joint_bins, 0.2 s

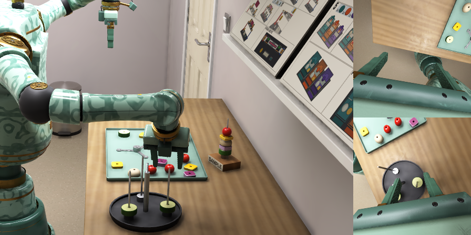R joints 77 73 -70 78 -100 98 -104, 488 -450 157, 12 44 -89, 97 -24 1, 53. L joints 109 75 -76 124 164 -142 108, 348 342 302, 0 0 -100, 0 -100 0, 110. Torso joints 355. Base. Camera 312 -1795 771, 13 93 -34, 99 -12 5

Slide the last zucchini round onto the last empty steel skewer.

125 129 133 161 127 119 162 124 128 128 128 128 128 128 128 255 128 128 128 128
